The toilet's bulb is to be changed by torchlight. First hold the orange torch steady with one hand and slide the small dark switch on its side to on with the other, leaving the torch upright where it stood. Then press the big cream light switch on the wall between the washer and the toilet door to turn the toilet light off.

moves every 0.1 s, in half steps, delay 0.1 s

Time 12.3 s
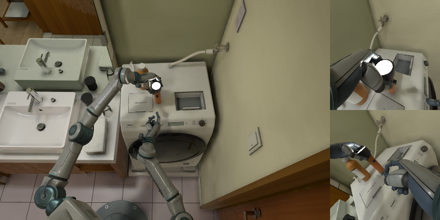C563 R480777377450534579586509551000t532578594i529610615m505529574r492526568l481528564e523768250 L493759416541588476435511425044t513482622i521421623m504426623r488428620l472426608e406746344

L498506500t502483496i500509499m500501499
L498506500
Lt503482495i500510499m500502499
Lt503485497i500508500
Lt503488497i500506500m500501500
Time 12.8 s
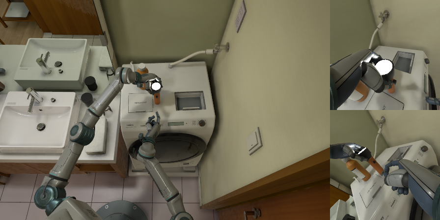C563 R480777377450534579586509551000t532578594i529610615m505529574r492526568l481528564e523768250 L493760416539589475435508424042t512481622i522421623m504426622r488428620l472426608e408745343

Lt503490498i499506500
L500498500m500500501
R502498498500502498500 Lt502493499i499504500
R515486489498506494500 L500500500t500498500i500501500m500500499
R530472480495512488500 L500502498t500501500i501499500m500499499r500499500l500499500
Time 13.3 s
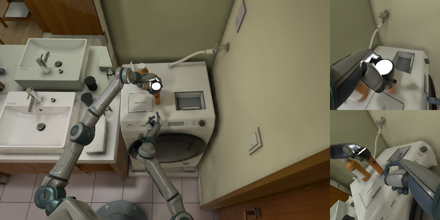C563 R480776376451535580586508550000t532578594i529610615m505529574r492526568l481528564e523768250 L493760416539589476435508424044t513482622i521420623m504426623r488428620l472426608e408745343

R544458469491518481500 L500502498t500503500i501497500m500496500r500496500l500497500
R553450462488524477500 Lt500506499i500495500m500494500r500493500l500494499
R557448458488526475500 Lt501520500i500483498m500482501r500483500l500482495
R557448458488526475500 Lt502521500i500478496m500477501r500474500l500479493
R557448458488526475500 Lt502518500i500483496m500480501
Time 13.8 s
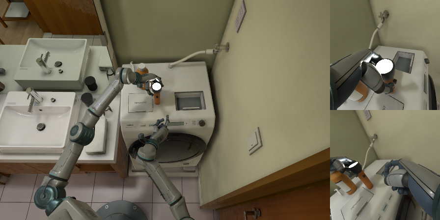C563 R495765367476550583595493532000t532578594i529610615m505529574r492526568l481528564e527759246 L493761416539589476435508424067t513494623i522409622m504414623r488416620l472415605e408745343

R555450458488526475500e505472490 Lr500487499
R555452458488526475500 Li499501500l500496498
R557454458488526475500
R557454458488526475500 Lr500499500
R558454456488526475500 L498496500
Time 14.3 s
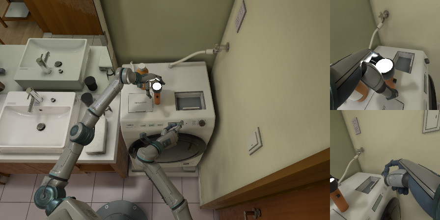C563 R510753356505560580596475512000t532578594i529610615m505529574r492526568l481528564e528750243 L493761416539589476435508424093t515507622i521399620m504399623r488398619l472401600e408745343

R558456456486526475500e503480488 L496484502
R557458458488524475500e503484488 L490468503502502498500
R555464462490524477500e503484488 L482450501502508494500
R553466464490522479500e501482490 L474436500505512492500
R544470469489520481500e500490494 L470440496505514490500
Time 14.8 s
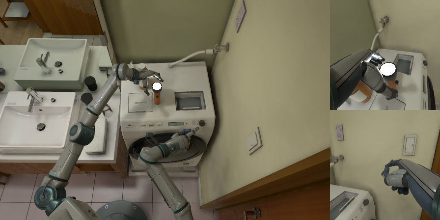C563 R527741344537563568588453495000t532578594i529610615m505529574r492526568l481528564e529744239 L490754416540588475433510426093t515507622i521399620m504399623r488397620l472401600e409741342

R540474473493516483500 L469454490503512490500
R536480479493514485500 L467464485503510492500
R536480479493516485500 L465468483503512492500
R548474472491520481500 L454466468505516490500
R563468465490524477500 L443468454505518488500
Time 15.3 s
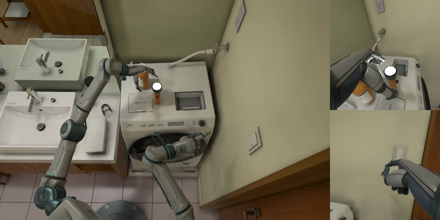C563 R541734336559560554577438485000t532578594i529610615m505529574r492526568l481528564e530741237 L481740412545585474426519436093t515507622i521399620m504399623r488397620l472401600e399740345

R569468463488526475500e503494488 L440478451505516488500
R569470467488526475500 L449488458503514490500
R574478472488524475500 L466496469501512492500
R578480476490524475500 L481500481500508496500
R574486482491520481500 L493502489
